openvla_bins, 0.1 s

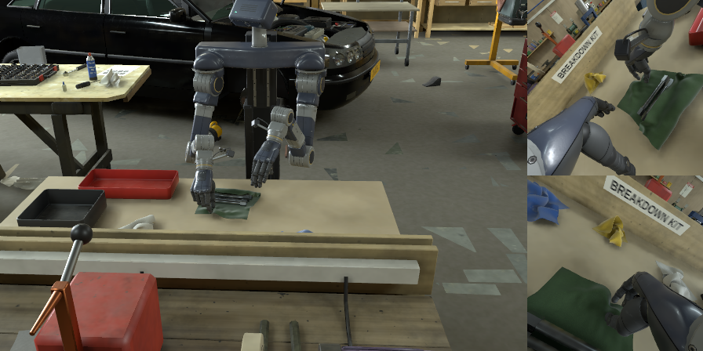R -190 116 1880, 17 91 39, -19 42 -89, 10, tips 15 29 124, 15 65 125, 7 43 74, -10 41 63, -21 40 57. L -4 7 1904, 1 91 42, 54 -36 76, 96, tips 15 12 123, 21 -104 125, 4 -106 125, -12 -107 122, -28 -104 102. Base. Camera 1744, -1 -90 -43

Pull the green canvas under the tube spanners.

128 128 128 128 128 128 26 128 128 128 128 128 128 128 128 128 128 127 128 128 127 129 128 128 128 128 128 128 255 128 128 128 128 128 128 128 128 128 128 128 128 128 128 128 128 128 128
